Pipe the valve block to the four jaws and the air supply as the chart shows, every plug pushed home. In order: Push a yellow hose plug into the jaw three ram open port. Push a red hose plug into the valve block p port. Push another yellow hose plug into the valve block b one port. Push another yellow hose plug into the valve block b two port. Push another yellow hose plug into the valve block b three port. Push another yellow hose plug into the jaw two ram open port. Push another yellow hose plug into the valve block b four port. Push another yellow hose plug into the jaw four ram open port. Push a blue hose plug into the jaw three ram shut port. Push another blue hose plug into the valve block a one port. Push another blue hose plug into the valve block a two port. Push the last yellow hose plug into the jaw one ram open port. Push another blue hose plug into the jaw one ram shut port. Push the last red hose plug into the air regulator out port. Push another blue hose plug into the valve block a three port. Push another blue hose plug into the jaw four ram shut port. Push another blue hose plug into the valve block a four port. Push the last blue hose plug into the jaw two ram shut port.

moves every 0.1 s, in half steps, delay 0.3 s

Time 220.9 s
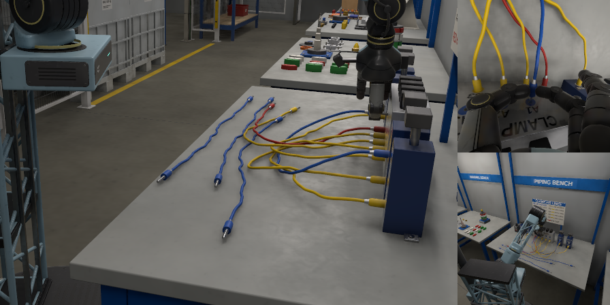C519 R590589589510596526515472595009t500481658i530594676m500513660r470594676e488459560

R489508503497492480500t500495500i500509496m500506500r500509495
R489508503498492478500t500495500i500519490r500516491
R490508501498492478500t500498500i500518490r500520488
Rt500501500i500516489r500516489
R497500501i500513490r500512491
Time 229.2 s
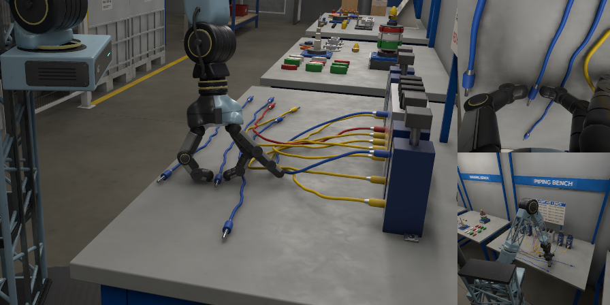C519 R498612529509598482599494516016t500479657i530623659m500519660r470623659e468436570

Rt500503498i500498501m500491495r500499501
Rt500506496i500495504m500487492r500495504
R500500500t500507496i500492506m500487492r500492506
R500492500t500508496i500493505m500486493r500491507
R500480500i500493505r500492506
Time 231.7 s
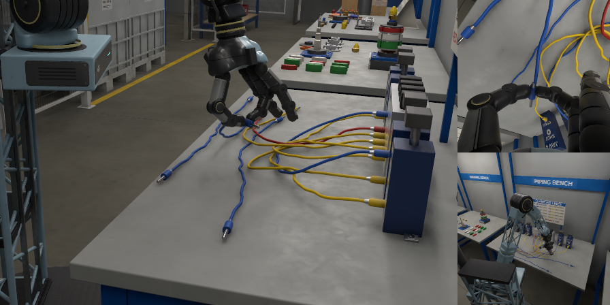C519 R517583537523597495575486565006t500483658i530602674m500512660r470595676e442422567

R615502553513436494500
R611502563510442494500
R602502580509460496500
R589502599506478497500
R580504607504490498500t500517489m500474482r500499501
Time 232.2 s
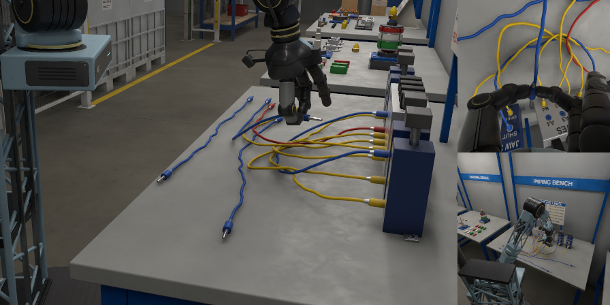C519 R547583551523596517527476593006t500483658i530608671m500512660r470595676e454434549

R577512596
R577524567m500473481
R571530533
R553528507
R531520497
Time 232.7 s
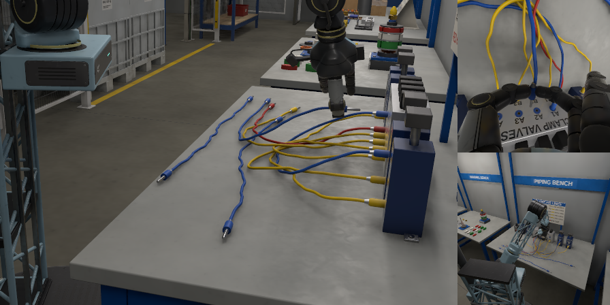C519 R569585575521595524512473595006t500483658i530608671m500512660r470594676e471443555

R514510496
R505502498m500474482
Rt500514492i500498501m500479487r500498501
Rt500510494i500497502m500484491r500495502
Rt500508495i500499501m500487493r500497501
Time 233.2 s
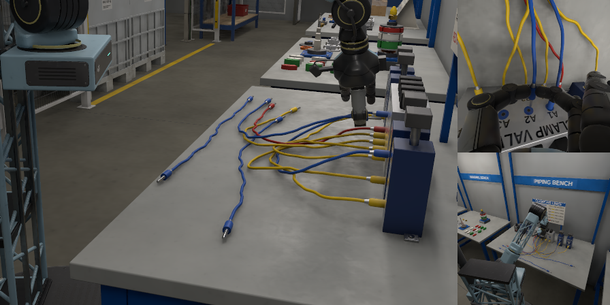C519 R580590577521595524512473595006t500483658i530608671m500512660r470594677e477449555

Ri500499500r500500499
Ri500501499r500503499
hold
hold
hold
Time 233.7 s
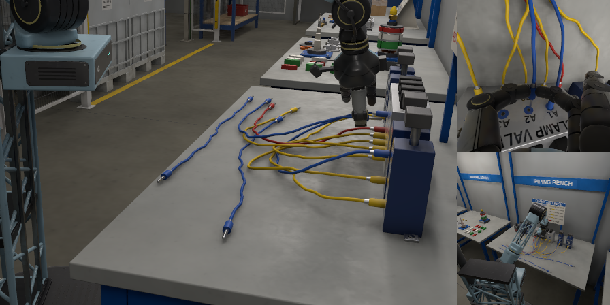C519 R580590577522595524512473595006t500483658i530603674m500512660r470591677e477449555

hold
R506500497500502500500
R515502494499502502500
R515502494i500506496r500501499
R512502495
R509500496
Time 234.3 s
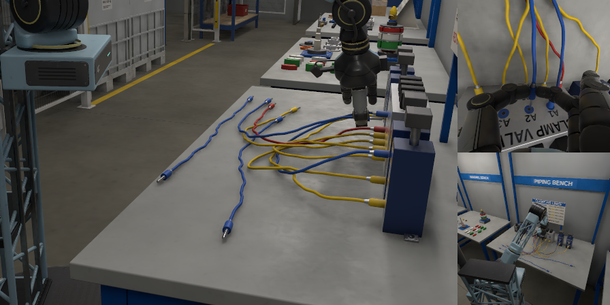C519 R581590577522595524513473595006t500482658i530602674m500512660r470593677e478450555

R511500497
R512498500
R511496501
R511496501
R512498500
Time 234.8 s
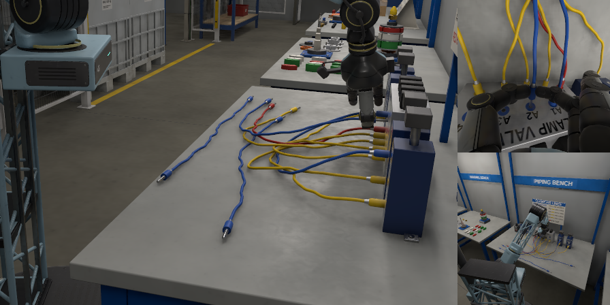C519 R584591576521595524513473595006t500482658i530603674m500512660r470594676e480452555

R512498500t500511494m500484491
R513498498t500513493m500482489
Rt500514491m500479487
R509500500t500516490m500477485
Rt500518489m500474483
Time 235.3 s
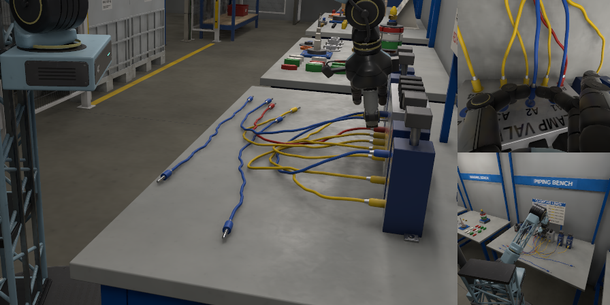C519 R586590576521595524514473595006t500482658i530603674m500512660r470594676e481453556

Rt500518488m500473482
hold
hold
Rt500510495i500503498m500485492
R503500502t500501500i500501500m500499500
R499502502499494493500t500499500m500501500
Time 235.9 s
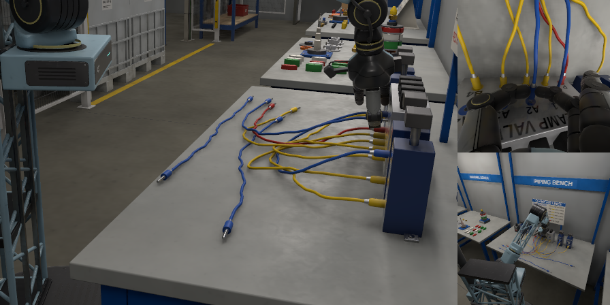C519 R587590576521595524514473595006t500482658i530603674m500512660r470594676e482454556

R496504502498488487500
R492508502499484486500t500499499i500500501m500500499
R489510503499486486500t500499500i500500501m500501500r500502499
R492508502499492490500t500495500i500503498m500505500r500506497
Rt500495500i500510494m500507500r500517491
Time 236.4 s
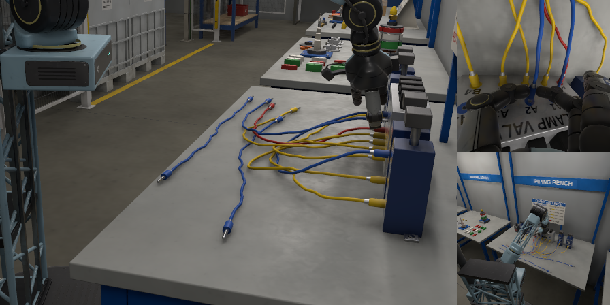C519 R587591576526593525505473596010t500480658i530604673m500514660r470594676e479453553

Ri500511492r500520488
Rt500499500i500509493m500502500r500519488
Rt500502500i500513490r500514490
Ri500515488r500509493
Rt500505500m500496500r500505495
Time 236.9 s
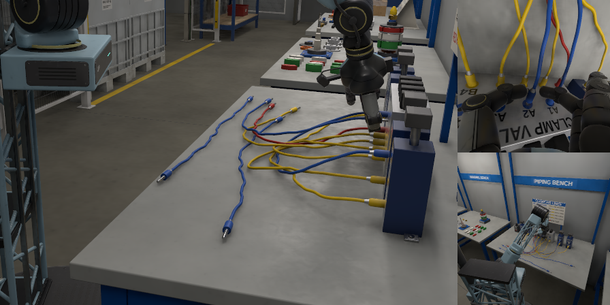C519 R586592576529592525500474596022t500476658i530610669m500521660r470615665e478453551

R497498498502498501500t500505500m500495500
Rm500495500
R501500498t500499500m500495500
Rm500495500
Rt500502498i500499500m500495497r500500501
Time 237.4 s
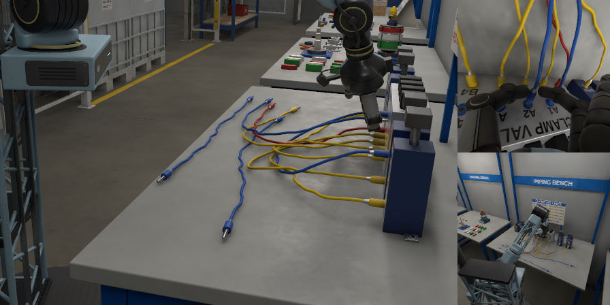C519 R585592576529592526499473596012t500481658i530624657m500516660r470624657e478453549

R503500499t500510495i500496503m500488492r500497503
R508498498t500515492i500493506m500480487r500493506
R511498497t500515491i500493505m500479486r500493506
R514498496t500515491i500494504m500477484r500492506
R516498495t500514492i500496503r500492506
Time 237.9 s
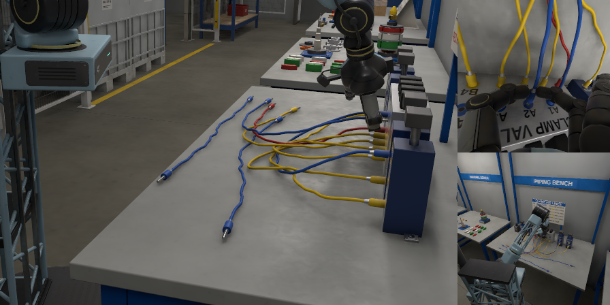C519 R586592576529592526499473596008t500482657i530617664m500513659r470622659e478454549

R519498495i500499501m500476485r500492506
R522496494r500492505
R522498494m500476484r500492505
R519496495i500499500r500492505
R518496496r500492505
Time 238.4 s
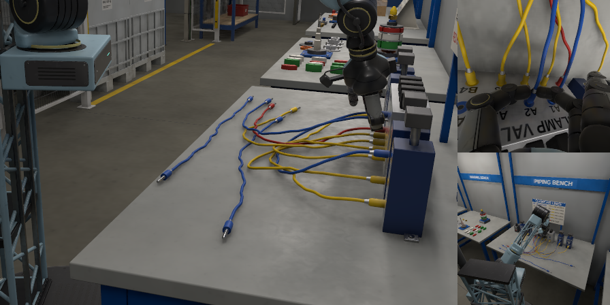C519 R588592575529592526500473596007t500483656i530609670m500513659r470610668e479455549

R518496496r500492504
Ri500495503r500495502
Ri500493504r500497501
R513496498r500497501
R511496497
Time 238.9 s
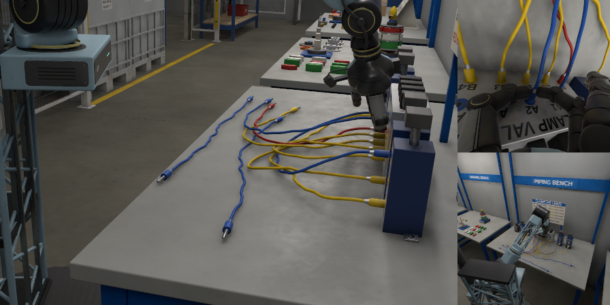C519 R589592575529592526500473596007t500483656i530606671m500513659r470598675e480456549

Ri500497501
R511496497
Ri500497501
Ri500497501
R508498498t500507496i500499500m500487493
R501498498t500500499i500502499m500499500
R498500499t500499500m500499500
Rm500499500
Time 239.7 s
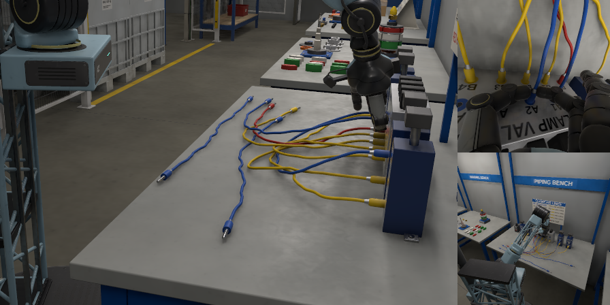C519 R589592575529592526500473596007t500483656i530596676m500513659r470595676e480455549

R493490501t500499500m500500499
R481474501
R466460515500494500500t500497499m500503499
R450454543497484501500m500503500
R443462576495472502500t500498501i500513493m500504501r500514493e472456533
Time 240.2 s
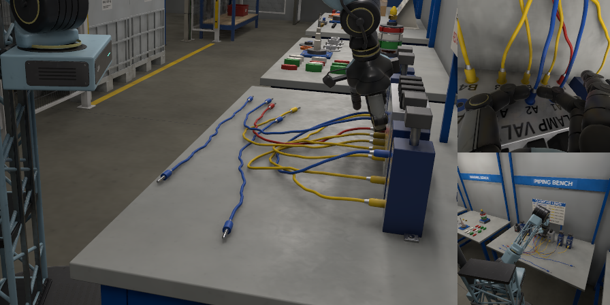C519 R588591575529592526499473596010t500481656i530598675m500515659r470595676e478453549

R444476604494460503500i500516490m500503501r500520489e487466543
R450490621491454504500i500516490r500520488e502480545
R456498627491452504500t500500501i500514489r500515489e512488548
R458502630492452502500t500500501i500511492r500510492e517494551
R460504631490452501500i500507494r500507494e521496553
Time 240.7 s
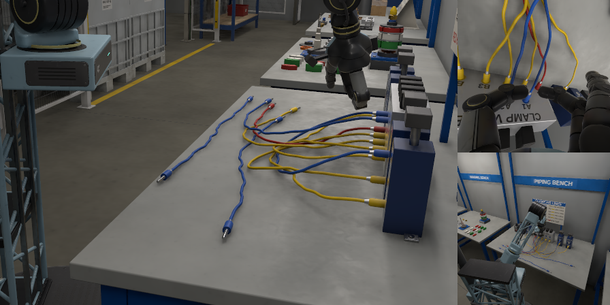C519 R574582593522593528477477595017t500478657i530611668m500519659r470610668e472443557

R463506631491452500500e524500555
R464506633492454498500e525502558
R463510631492454498500i500501499r500501499e526506560
R463512631490454497500r500501499
R464524624491454495500
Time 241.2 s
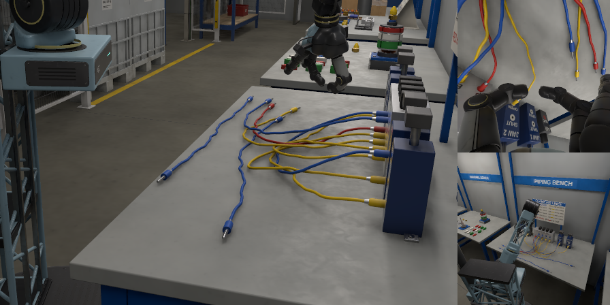C519 R563583627510596527438485577018t500478658i530624658m500519660r470624658e477442572

R465546618493454496500
R471564601493458496500
R478574579496464495500
R483566555498474496500
R489552531499486497500
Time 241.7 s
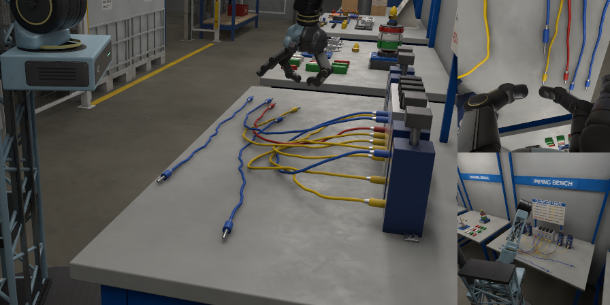C519 R553590660503598521411493545018t500478658i530624657m500519660r470625657e487448590

R494532515499494497500
R496512507
hold
R501500498
hold
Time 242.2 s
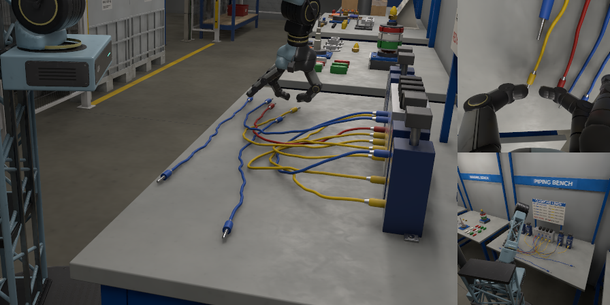C519 R550604671502598519404496529018t500478658i530624657m500519660r470625657e493455597

hold
R500512488500496500500
R499524481500494500500
R502530485
R500526496
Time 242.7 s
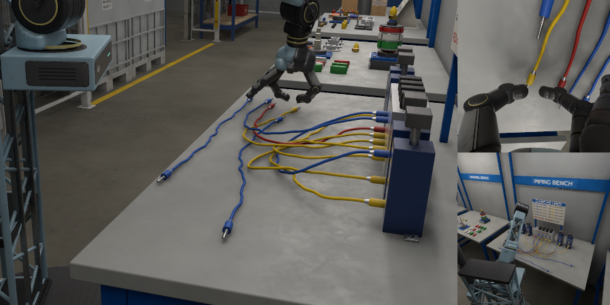C519 R550604670502598519404496529018t500478658i530624657m500519660r470625657e494456596

R499520502
R500516500
R501512498
R499508497
hold
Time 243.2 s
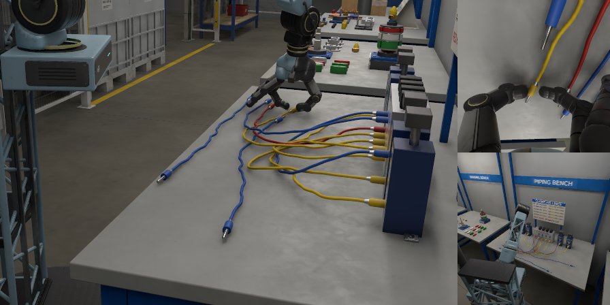C519 R550611668501598520404496527018t500478658i530624657m500519660r470625657e497459596

hold
hold
R500502500t500501500m500499500
R500504500t500505500m500496500
hold
Rm500496501
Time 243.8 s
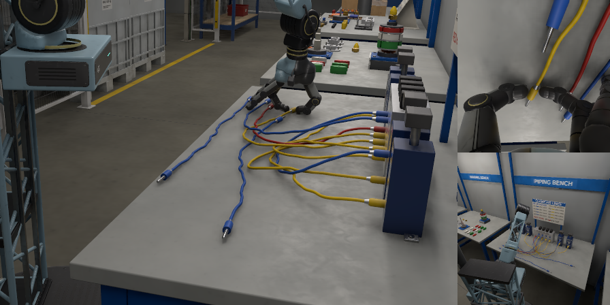C519 R550612668501598519404496527018t500478657i530624657m500519660r470625657e497460596

R499502502t500499500m500498499
Rt500502498i500495504m500493496r500495504
Rt500506497i500493506m500488493r500493506
Rt500508496i500492506m500486492r500492506
R500492500i500492506m500487494r500492506
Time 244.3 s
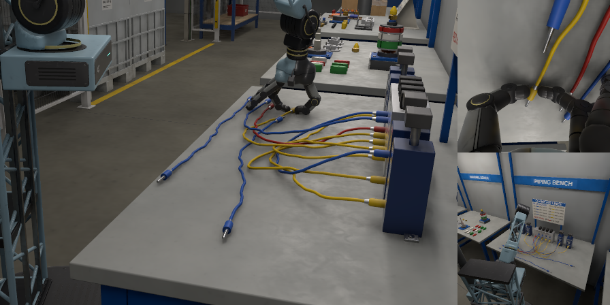C519 R550613668501598519404496527011t500481657i530624657m500516660r470624657e497460596

R502480501t500508496i500492506r500492506
R500466500t500507497i500492506m500490496r500492505
R498458499t500505498i500492505m500494498r500492505
R500460500t500504498i500492505m500495498r500492505
R502470501i500492505r500492505
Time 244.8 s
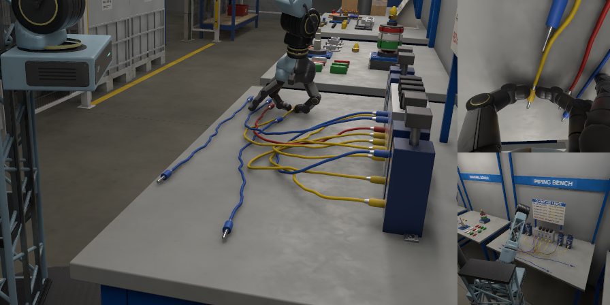C519 R550610668501598520404496527007t500482657i530615664m500513658r470612666e495458595

R500486500i500492504r500492505
Ri500492504r500492504
R500498500i500493504r500494503
hold
Ri500495503r500498501
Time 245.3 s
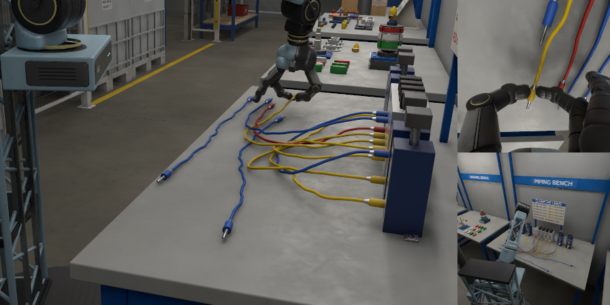C519 R550603668501598519404496527008t500482657i530602672m500513659r470600674e493454594

hold
R503490499501506503500t500506497i500499500m500491496r500501499
R510470499501518503500t500508496m500488494
R522450498502532505500r500500499
R532436500502544508500t500510495m500485492r500499500
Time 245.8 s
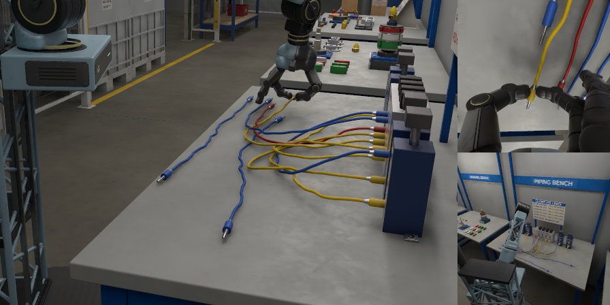C519 R550602668501598520404496527008t500482657i530595676m500513659r470595676e492454593

R550436496504552509500t500512494i500500501m500482490
R565442495506558510500t500514493i500499501m500480488
R578458496506562510500t500515491m500477485
R590476496506564510500t500517490m500475483
R593496495508562509500t500517489m500473482
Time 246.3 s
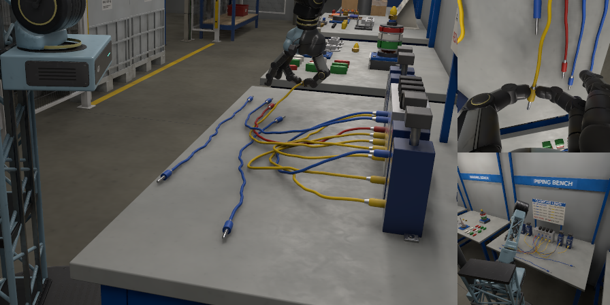C519 R559588667503598521421489560006t500483657i530596676m500513659r470595675e488449595

R592512492509562508500r500499501
R587528492510562503500
R580544493511562501500
R569560491509554500500
R559570490505536498500
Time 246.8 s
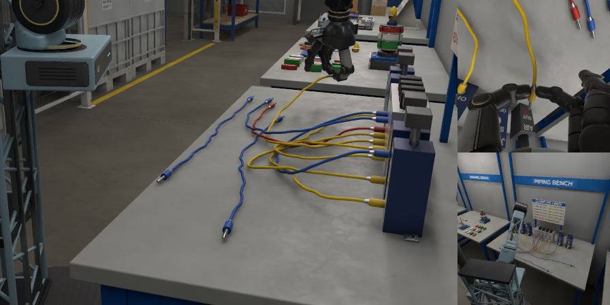C519 R583585666507597525469478592006t500483657i530595676m500513659r470595676e495457601

R543568492503520499500
R527556492
R516534493
R508514498t500516490i500499500m500476484
Rt500513492i500496501m500480488r500497501
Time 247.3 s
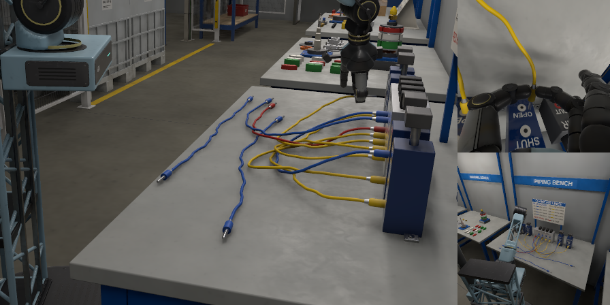C519 R599601664514595526504473596005t500483658i530595676m500512659r470594676e504471605

Rt500509495i500494502m500485492r500494502
Rt500507496i500497501m500488494r500497501
Ri500501500m500488493r500501500
Rt500508495i500503499r500503499
R503500499502508501500
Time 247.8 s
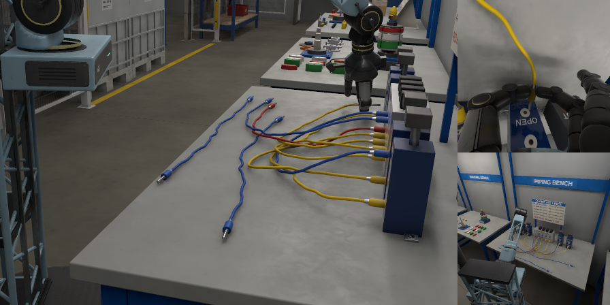C519 R601604664515595527503473596006t500483658i530590678m500513659r470590678e505472605

R509500496502520505500
R514500496501520507500
R513502498500510504500i500502499r500501499
R512502495
R509500496
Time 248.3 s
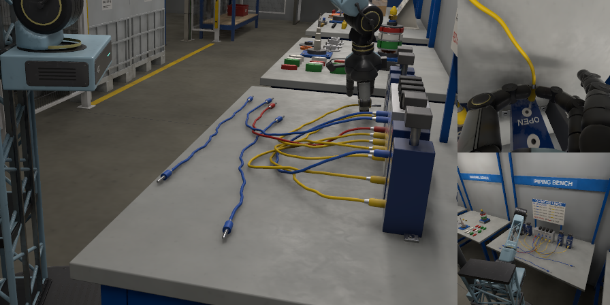C519 R602604663515595526512472595006t500483658i530593677m500513659r470593677e505473606

R511496497r500501500
R511496497
R511496497
R510496499
R510496499
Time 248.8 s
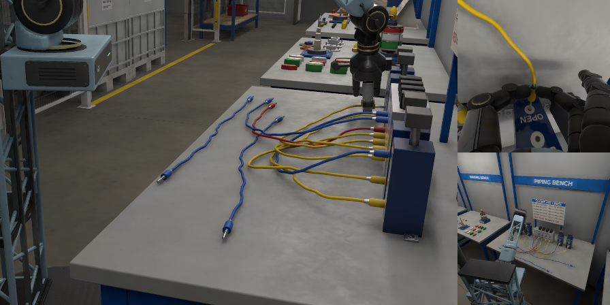C519 R605604662515596525515473595006t500483658i530594676m500513660r470594676e506475607

R511496497t500509495m500486492
R514498496t500511493m500484490
R514500496t500513492m500481488e505508507
R513500498t500515491m500479486
R507500499500500500500t500516490m500476484
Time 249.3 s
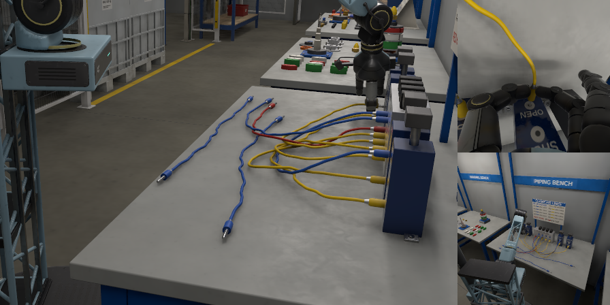C519 R607604662514596525515473595006t500483658i530594676m500513659r470594676e507477607

Rt500518488m500474481
hold
hold
hold
R503498499t500515491m500477485
